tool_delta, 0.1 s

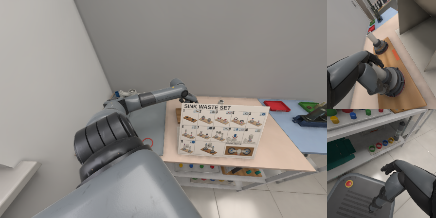R 152 986 -51, -52 85 9, 78 43 46, 96, tips 17 -13 122, 29 106 123, 6 107 125, -18 107 121. L 186 557 548, 1 100 0, -98 1 -20, 55, tips 16 -11 123, 27 -82 124, 6 -83 124, -13 -40 66. Base. Head 54 46. Camera 1464, 0 72 70, 100 0 0

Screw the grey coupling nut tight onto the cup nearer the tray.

R500500500t500500500i500500500m500500500r500500500 L500500501500500499501t500500500i500500500m500501500r500500500 B500500500 E499500
